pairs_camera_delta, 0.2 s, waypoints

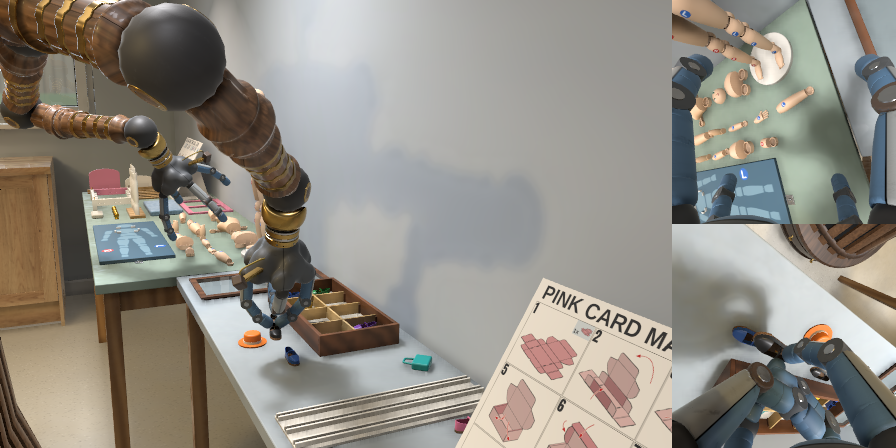R -117 183 1182, -12 87 49, -19 -50 84, 0, tips 0 34 114, 11 0 175, 0 -8 139, -11 0 175. L -386 -46 1762, 38 66 64, 70 24 -67, 195, tips 0 110 179, 110 0 179, 0 -110 179, -110 0 179. Base. Camera 500, 0 -98 -21

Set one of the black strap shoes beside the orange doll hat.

R: position x=+16 y=-9 z=+31 rotation rx=-1.1 ry=+16.7 rz=+4.5 thumb thumb_x=+0 thumb_y=+0 thumb_z=+5 index index_x=-15 index_y=+0 index_z=-10 middle middle_x=+1 middle_y=-8 middle_z=-12 ring ring_x=+15 ring_y=-1 ring_z=-10 | L: position x=+0 y=+0 z=+0 | base forward=+0 left=+0 turn_left=+0.0
